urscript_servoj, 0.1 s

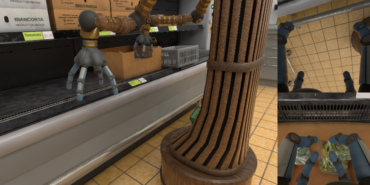R joints 47 50 -99 104 37 -85 15, 649 -124 823, 23 -1 -97, 69 70 16, 50, tips 0 -34 179, 35 0 179, 0 35 179, -35 0 179. L joints -13 45 111 116 -37 -93 11, 293 625 798, 6 5 -100, 51 -86 -1, 195, tips 0 110 179, 110 0 179, 0 -110 179, -110 0 179. Torso joints 428. Camera -405 1072 1052, 64 -69 -33, -74 -67 -3
servoj([0.8188, 0.8764, -1.7319, 1.8066, 0.6498, -1.4884, 0.2631]) # right
rq_move(190) # right
set_thumb([0.000, -0.034, 0.179]) # right
set_index([0.035, 0.000, 0.179]) # right
set_middle([0.000, 0.035, 0.179]) # right
set_ring([-0.035, 0.000, 0.179]) # right
servoj([-0.2222, 0.7864, 1.9384, 2.0223, -0.6455, -1.6232, 0.1955]) # left
rq_move(0) # left
set_thumb([0.000, 0.110, 0.179]) # left
set_index([0.110, 0.000, 0.179]) # left
set_middle([0.000, -0.110, 0.179]) # left
set_ring([-0.110, 0.000, 0.179]) # left
set_torso([0.428])

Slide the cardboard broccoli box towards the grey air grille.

servoj([0.8214, 0.8760, -1.7333, 1.8057, 0.6486, -1.4846, 0.2607]) # right
rq_move(191) # right
set_thumb([0.000, -0.035, 0.179]) # right
set_index([0.035, 0.000, 0.178]) # right
set_ring([-0.035, 0.001, 0.178]) # right
